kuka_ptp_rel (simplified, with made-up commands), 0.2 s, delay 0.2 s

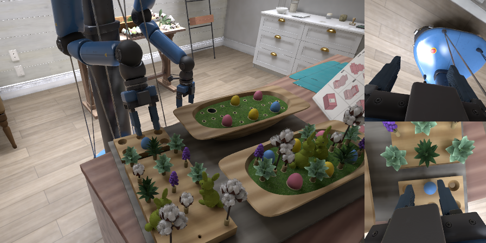R joints 4 -20 123 -8 -79 19, 396 -269 899, 39 -16 -90, -40 -92 -1, 47. L joints 2 -29 92 0 -62 -2, 197 220 682, 0 0 -100, 0 -100 0, 94. Torso joints 755. Base. Camera 826 -700 1339, -47 68 -57, 81 59 2

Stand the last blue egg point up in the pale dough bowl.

R: PTP_REL {A1 -0.01, A2 -0.07, A3 -0.06, A4 -0.01, A5 0.16, A6 0.03}
L: PTP_REL {A1 0.05, A2 -0.06, A3 0.05, A4 0.01, A5 0.04, A6 -0.05}
